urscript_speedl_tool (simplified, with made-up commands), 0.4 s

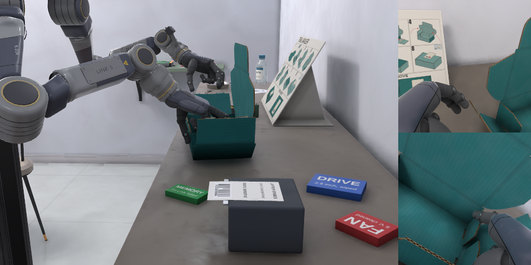R -6 287 1021, 11 99 11, 99 -12 7, 96, tips 24 21 127, 24 133 108, 6 138 114, -10 40 66, -22 39 60. L 17 210 1355, 9 76 -64, -99 14 2, 70, tips 15 -4 124, 24 -89 125, 7 -90 125, -10 -41 66, -21 -39 59. Base. Camera 342, 0 26 97, 100 1 0

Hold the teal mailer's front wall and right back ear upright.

right: speedl(in_tool([0.000, 0.002, -0.001, 0.00, 0.00, 0.00]), a=5)
right: rq_move(30)
right: set_thumb([0.000, 0.000, 0.000])
right: set_index([0.000, 0.000, 0.000])
right: set_middle([0.000, 0.000, 0.000])
right: set_ring([0.000, 0.000, 0.000])
right: set_little([0.000, 0.000, 0.000])
left: speedl(in_tool([-0.028, 0.012, 0.053, 0.00, 0.00, 0.00]), a=5)
left: rq_move(70)
left: set_thumb([0.000, 0.000, 0.000])
left: set_index([0.000, 0.000, 0.000])
left: set_middle([0.000, 0.000, 0.000])
left: set_ring([0.000, 0.000, 0.000])
left: set_little([0.000, 0.000, 0.000])
set_base([0.000, 0.000, 0.000])
